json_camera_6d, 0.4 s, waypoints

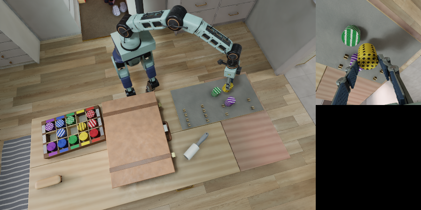R 483 -142 1100, 27 49 82, 49 -81 32, 54. Base. Camera 1116, -1 -37 -93
{"arm": {"position": [0.483, -0.142, 1.100], "rotation": [-0.827, -0.317, 0.465, 0.491, -0.810, 0.321], "gripper": 0.054}, "base": [0.000, 0.000, 0.000]}

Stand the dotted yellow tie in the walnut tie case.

{"arm": {"position": [0.332, -0.126, 1.038], "rotation": [-0.749, -0.429, 0.506, 0.617, -0.731, 0.294], "gripper": 0.049}, "base": [0.000, 0.000, 0.000]}
